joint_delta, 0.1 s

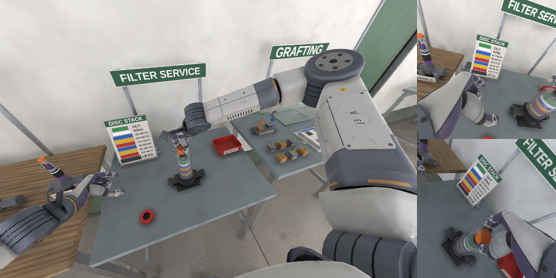R joints 115 32 -120 110 68 -49 70, 559 -67 235, 0 0 -100, 94 35 0, 28, tips 16 26 124, 24 69 125, 6 68 124, -10 40 59, -21 41 53. L joints 25 69 -43 129 30 -38 105, 509 188 190, 25 -72 -64, -94 -33 0, 50, tips 15 -2 124, 15 -92 125, 6 -43 74, -10 -40 66, -22 -39 59. Torso joints 729. Base. Camera 130 -29 649, 71 -26 -65, -34 -94 0

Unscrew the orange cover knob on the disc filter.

R492532499466644613174485t501523492i498486496m500489496r500501499l500501499 L498502501501498501502500t500500500i500500500m500500501r500500500l500500500 B500500500
